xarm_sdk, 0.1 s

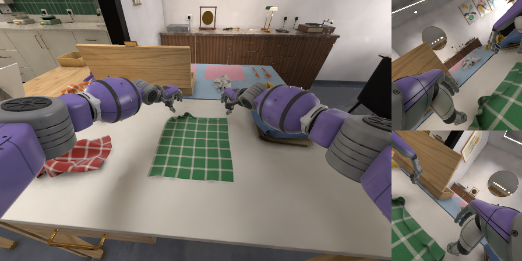R 791 -91 873, 36 10 -93, 89 26 38, 50, tips 15 14 124, 21 79 126, 4 79 126, -13 81 122. L 790 138 873, 35 -13 -93, -87 31 -37, 50, tips 15 -14 125, 21 -79 126, 4 -79 125, -13 -80 122. Base. Head 4 42. Camera 187 6 1258, 74 5 -67, 7 -100 0
right.set_servo_cartesian([790.6, -90.8, 873.3, 158.0, 0.1, 106.1])
right.set_gripper_position(443)
right.move_thumb(14.7, 14.3, 124.3)
right.move_index(21.1, 79.2, 125.5)
right.move_middle(3.8, 79.4, 125.8)
right.move_ring(-12.7, 80.5, 121.7)
left.set_servo_cartesian([790.3, 138.2, 873.4, -158.1, -0.1, -109.9])
left.set_gripper_position(446)
left.move_thumb(14.6, -14.0, 124.8)
left.move_index(21.3, -79.3, 125.6)
left.move_middle(4.1, -79.5, 125.2)
left.move_ring(-12.9, -80.0, 121.9)
base.move(0.0, 0.0, 0.0)
head.move(4.1, 42.0)

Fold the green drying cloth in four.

right.set_servo_cartesian([785.1, -88.7, 874.8, 159.1, 0.2, 105.6])
right.set_gripper_position(491)
right.move_thumb(14.7, 11.8, 124.3)
right.move_index(21.1, 81.7, 125.5)
right.move_middle(3.8, 81.9, 125.8)
right.move_ring(-12.7, 81.6, 121.7)
left.set_servo_cartesian([784.2, 138.8, 875.1, -159.3, -0.1, -108.8])
left.set_gripper_position(496)
left.move_thumb(14.6, -11.5, 124.8)
left.move_index(21.3, -82.3, 125.6)
left.move_middle(4.1, -82.4, 125.2)
left.move_ring(-12.8, -83.0, 121.9)
base.move(-0.2, 0.0, 0.0)
